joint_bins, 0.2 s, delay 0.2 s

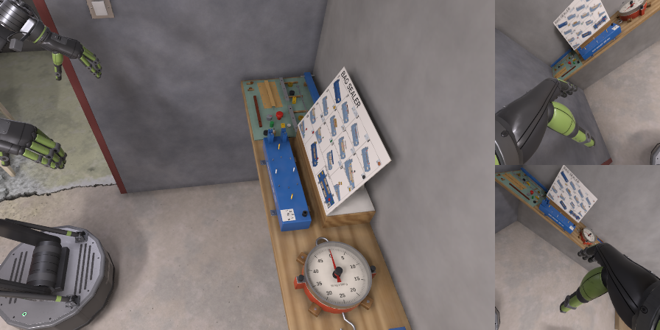R joints -23 134 66 94 110 -87 43, 427 -236 475, 0 0 -100, 100 0 0, 96, tips 15 -12 123, 21 106 124, 4 106 125, -13 107 122, -28 104 102. L joints 122 46 -80 108 89 -97 61, 441 175 384, 0 0 -100, -100 0 0, 96, tips 15 12 123, 21 -106 124, 4 -106 125, -13 -107 122, -28 -104 102. Torso joints 425. Base. Camera 796 -799 1095, 12 61 -79, 99 -16 3

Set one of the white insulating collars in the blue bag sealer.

128 127 128 128 128 128 128 255 128 128 128 128 128 128 128 128 128 128 128 128 128 128 128 128 127 128 128 128 128 128 255 128 128 128 128 128 128 128 128 128 128 128 128 128 128 128 128 153 127 127
